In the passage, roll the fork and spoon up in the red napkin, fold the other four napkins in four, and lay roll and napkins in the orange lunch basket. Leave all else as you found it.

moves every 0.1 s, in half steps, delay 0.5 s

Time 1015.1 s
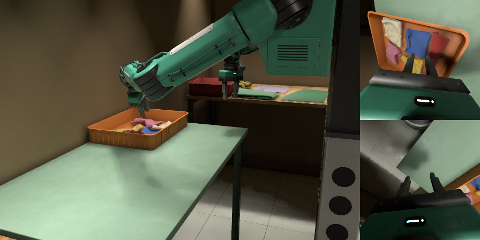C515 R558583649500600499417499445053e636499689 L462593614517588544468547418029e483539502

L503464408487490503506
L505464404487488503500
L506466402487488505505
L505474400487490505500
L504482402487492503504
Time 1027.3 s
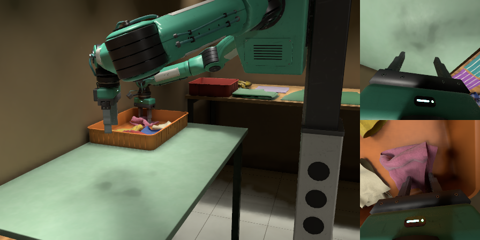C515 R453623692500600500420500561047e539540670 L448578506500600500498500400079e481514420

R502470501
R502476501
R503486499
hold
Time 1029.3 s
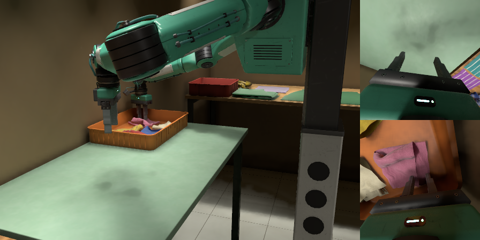C515 R449620696503600498420503561027e531535665 L448578506500600500498500400079e481513420

hold
hold
hold
hold
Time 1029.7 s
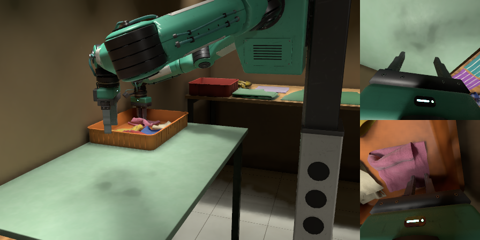C515 R449622697503600499421503561024e527534662 L448578506500600500498500400079e481513420

R505496498
hold
R505496498
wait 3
R505498498
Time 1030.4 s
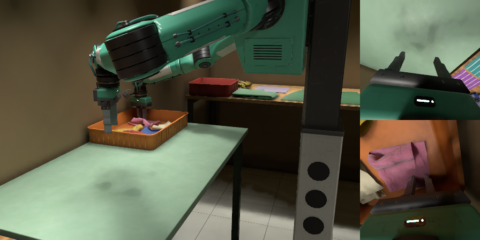C515 R449622697503600499421503561024e528535662 L448578506500600500498500400079e481513420

hold
R505500498
hold
R504500497
R505502498
R508500497
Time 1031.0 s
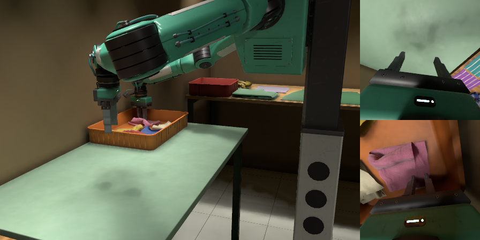C515 R449622697503600499421503561024e528535663 L448578506500600500498500400079e481513420

R512500495
R512500493
R514500494
R515500492
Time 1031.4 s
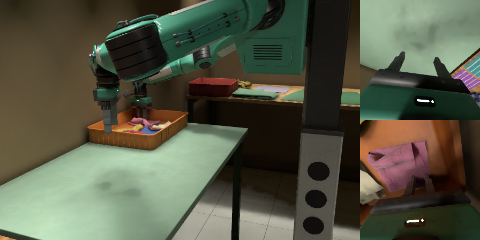C515 R449623697503600499421503561024e528535662 L448578506500600500498500400079e481513420

R515500492
R514500494
R512500495
R511500496
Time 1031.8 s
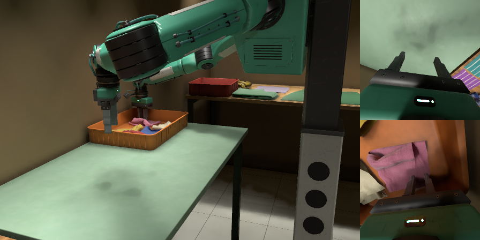C515 R450623696502600499420502561024e531536664 L448578506500600500498500400079e481513420

hold
R504502500
hold
hold
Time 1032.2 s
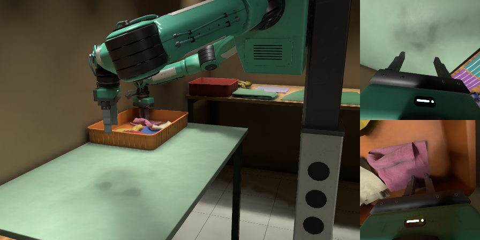C515 R452623694503600499420503561024e535538667 L448578506500600500498500400079e481513420

hold
R504500500
R504500500500500500496
R502500501499500497500
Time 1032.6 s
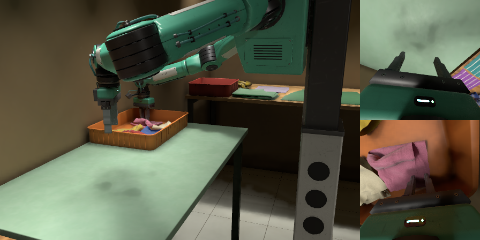C515 R453623694503600499420503561024e536538668 L448578506500600500498500400079e481513420

R501500503499500497496
R498500504
R498500504499500497496
R498500504
R498500504499500497497
hold
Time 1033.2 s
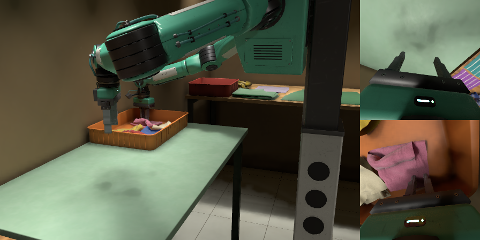C515 R452623694503600499420503561020e535538667 L448578506500600500498500400079e481514420

R503500499500500500497
hold
R504498500500500500504
hold
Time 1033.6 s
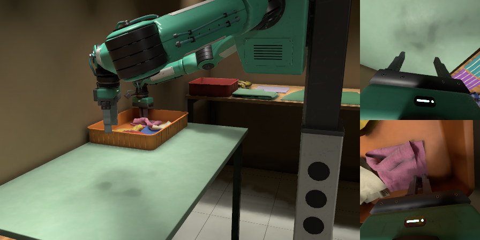C515 R451623695505600498421505561013e531536665 L448578506500600500498500400079e481514420

hold
hold
hold
hold
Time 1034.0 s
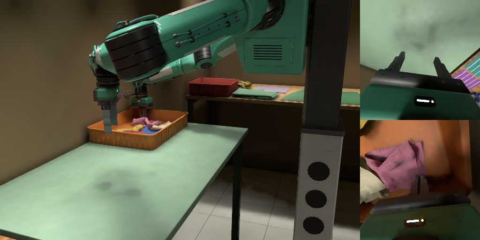C515 R451623695505600498421505561004e529535663 L448578506500600500498500400079e481514420

R505484498
R505468498499500502512
R508460497
R513462491501500503519
R517466484502500505500
R519466480502500505513
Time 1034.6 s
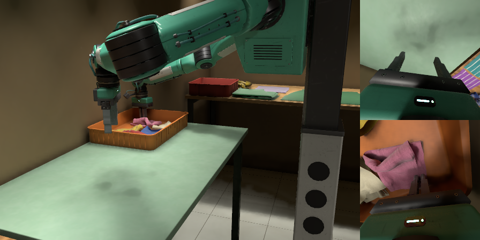C515 R451623695506600498421506561006e529535663 L448578506500600500498500400079e481513420

R519470480502500505500
R517478484502500505500
R511488492
hold
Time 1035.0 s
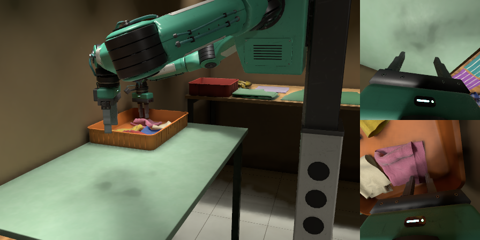C515 R452616694504600498421505561037e536536670 L448578506500600500498500400079e481513420

hold
R501498498
hold
hold
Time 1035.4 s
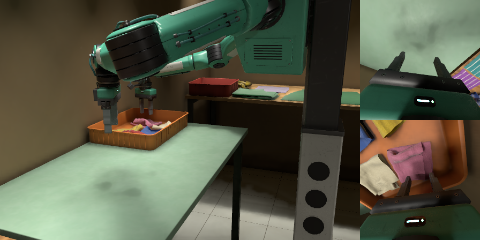C515 R455611690501600500420500561050e546536677 L448578506500600500498500400079e481513420

R500498500
hold
hold
hold
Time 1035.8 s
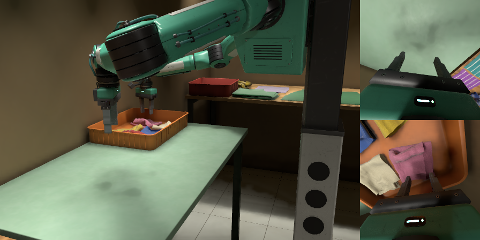C515 R456610690500600500421500561050e547536678 L448578506500600500498500400079e481514420

R498500490499498502500
R494500481499498502496
R491500473500498500500
R488498470500496500496
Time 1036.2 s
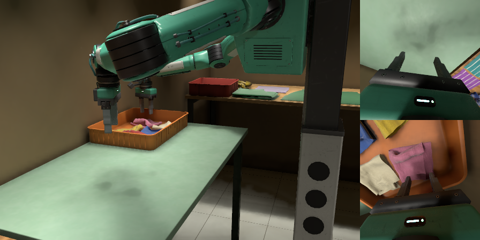C515 R455610690500600500421500561050e546536677 L448578506500600500498500400079e481513420

R486500469500496500496
R487500471500498500496
R489500472500498500496
R492502476500498500496
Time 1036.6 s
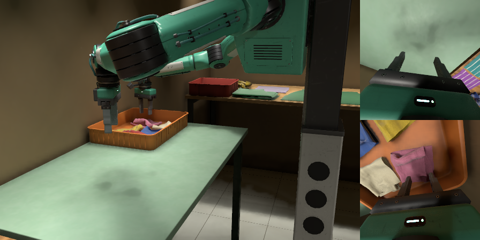C515 R454610687499600500420500560046e546537677 L448578506500600500498500400079e481513420

R494510481
R494518486
R494522486
R493524488
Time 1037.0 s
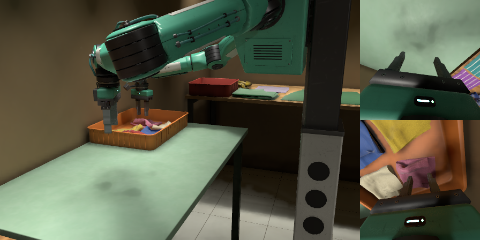C515 R451610681500600500419500558038e543537674 L448578506500600500498500400079e481513420

R495524488
R496524489
R497524492
R496524494
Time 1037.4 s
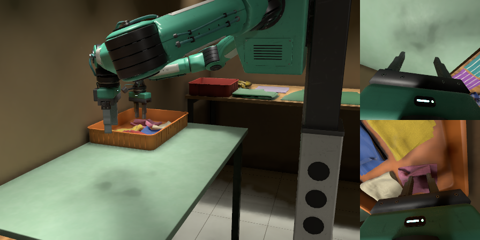C515 R449613677500600500418500557036e540539672 L448578506500600500498500400079e481513420

R499514497
hold
hold
hold
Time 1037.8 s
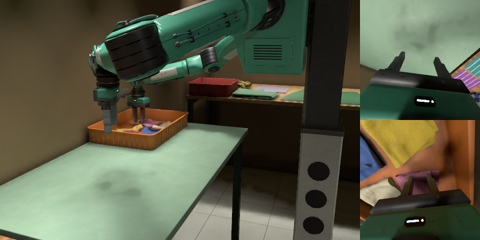C515 R447619675500600500418500557036e538540668 L448578506500600500498500400079e481513420

hold
hold
R502500501
hold
hold
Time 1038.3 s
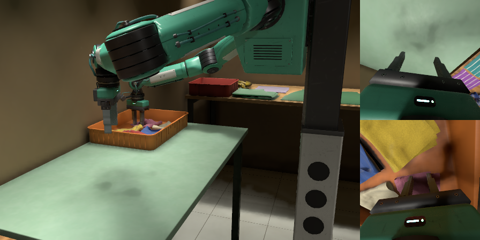C515 R446622674500600500418500557036e536541666 L448578506500600500498500400079e481513420

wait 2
R504500500
hold
R502502501
R502502501
hold
R503500499
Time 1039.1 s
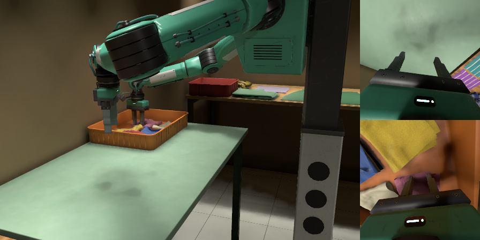C515 R446622674500600500418500557036e536541665 L448578506500600500498500400079e481513420

R503502499
hold
hold
hold
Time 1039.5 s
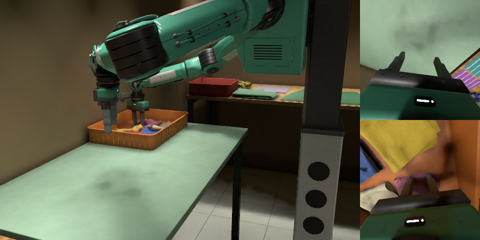C515 R446623674500600500418500557036e536541665 L448578506500600500498500400079e481513420

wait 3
R504490500
R504476500
R502466501
R502460501
R502460501
R502460501
R502466501
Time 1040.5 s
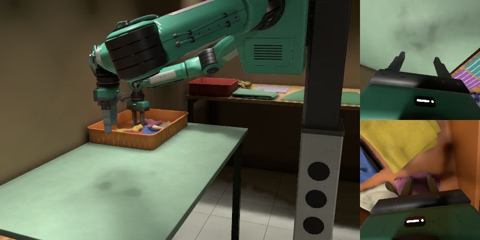C515 R447622674500600500418500557036e536541665 L448578506500600500498500400079e481514420

R504474502
R503486499
hold
hold
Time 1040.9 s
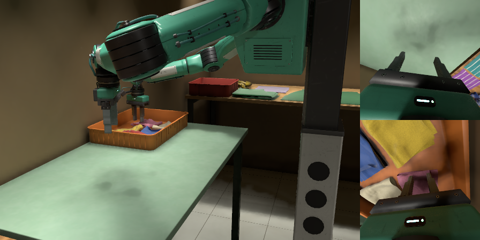C515 R447615674500600500418500558036e538539669 L448578506500600500498500400079e481513420

hold
R515466496500498500511
R532434494500494500522
R544420493500492500500
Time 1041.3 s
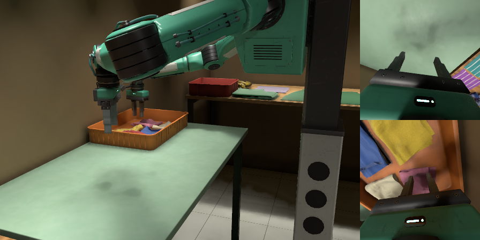C515 R447610674500600500418500558036e538537671 L448578506500600500498500400079e481513420

R550424489500492500507
R554438486500490500500
R562458484498490499505
R570468481498490499500
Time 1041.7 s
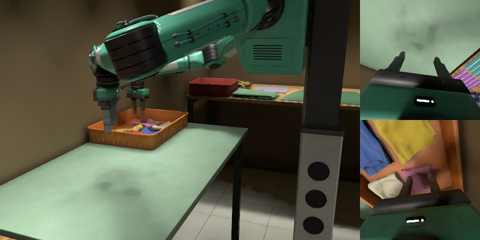C515 R447608674500600500418500557042e540537672 L448578506500600500498500400079e481514420

R579470479498488499505
R590474475498488499500
R596476474500488500504
R600478474500488500500
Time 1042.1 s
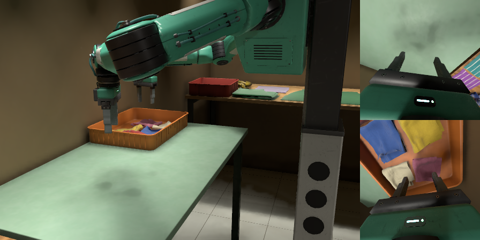C515 R459591671500600500414499551070e550533682 L448578506500600500498500400079e481513420

R601480472498486499500
R602482470498486499500
R599484471500488500507
R596484472501488498500
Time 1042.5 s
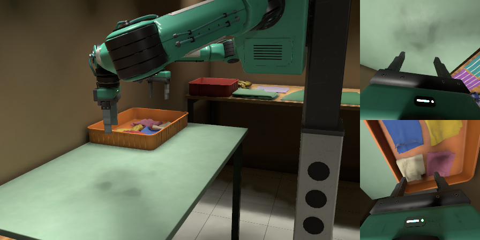C515 R476585666500600500410500543079e564532689 L448578506500600500498500400079e481514420

R591486474499488497500
R581488475498490499500
R572490480500492500504
R560490483500492500500
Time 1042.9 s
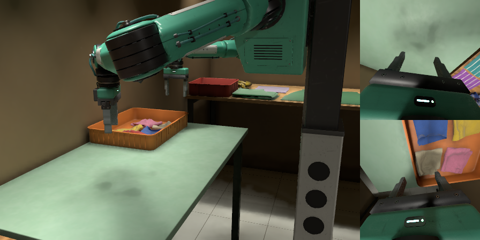C515 R497581659499600500406499534086e581528695 L448578506500600500498500400079e481514420

R547492485498494499500
R527494491
hold
hold
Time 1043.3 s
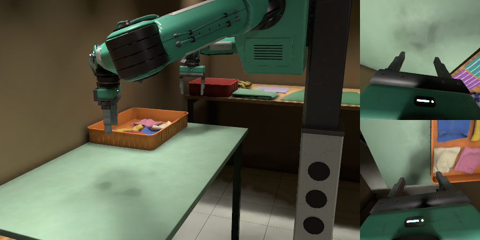C515 R516579654499600500404500526090e595522699 L448578506500600500498500400079e481514420

R502500501
hold
hold
hold
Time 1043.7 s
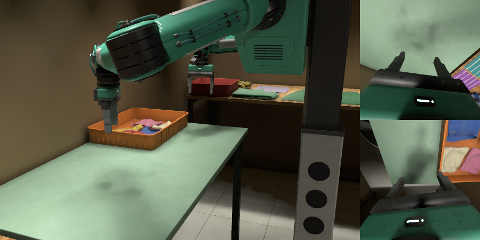C515 R524577651500600499403500523090e603518700 L448578506500600500498500400079e481514420

hold
hold
hold
hold
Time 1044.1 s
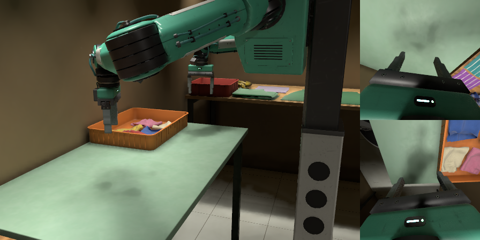C515 R524577651500600499403500523090e603518700 L448578506500600500498500400079e481514420

hold
hold
hold
hold
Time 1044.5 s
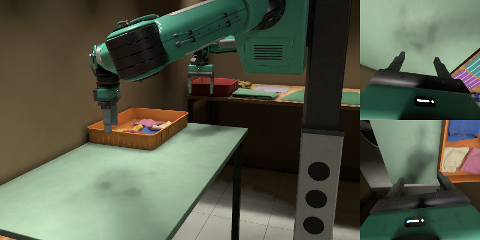C515 R524577651500600499403500523090e603518700 L448578506500600500498500400079e481514420

hold
hold
